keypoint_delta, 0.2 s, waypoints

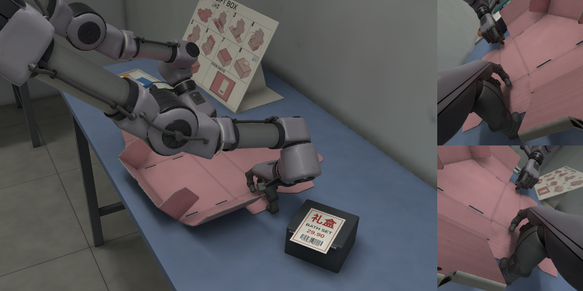R 105 796 991, -4 99 11, -39 -11 91, 35, tips 16 12 112, 24 81 114, 5 44 74, -11 40 66, -27 38 60. L -57 797 1259, 7 99 -9, -63 11 77, 35, tips 16 -12 112, 24 -80 114, 5 -44 74, -11 -40 66, -27 -38 60. Base. Camera 802, 0 54 84, 100 0 0

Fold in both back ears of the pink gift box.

R497502500497500505501501496t500501500i500500500m500500500r500500500l500500500 L499503496497501501502499495t500500500i500500500m500500500r500500500l500500500 B500500500
